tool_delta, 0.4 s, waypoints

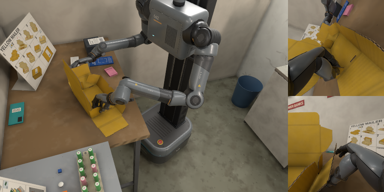R -353 887 1005, -11 60 -79, -83 -49 -26, 88, tips 16 -6 124, 28 99 125, 6 99 125, -13 41 66. L -194 904 753, -39 90 -18, 60 10 -79, 0, tips 15 -38 122, 24 -51 123, 6 -52 124, -13 -55 120. Base. Camera 1743, 4 72 69, 100 -5 0

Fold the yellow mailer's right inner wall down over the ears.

R529501505506490480501t500501500i500500500m500500500r500500500 L500501501500500500500t504476489i499514493m500509495r500502499 B500500500
